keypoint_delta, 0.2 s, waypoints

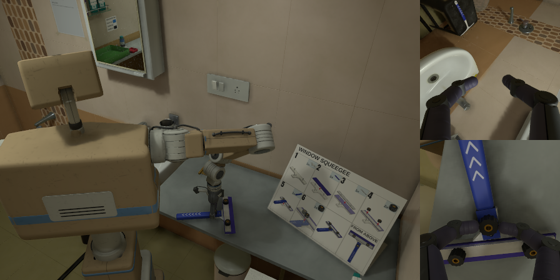R 12 1053 964, 0 100 0, 15 0 99, 24, tips 0 -22 130, 0 19 130. L -720 805 1180, -18 51 84, -50 -78 37, 35, tips 0 26 146, 0 -25 146. Base. Camera 1076, 0 57 82, 100 1 0

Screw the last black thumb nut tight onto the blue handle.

R498498500525501487477501513t500493500i500509500 L500500500502504498498496502t500500500i500500500
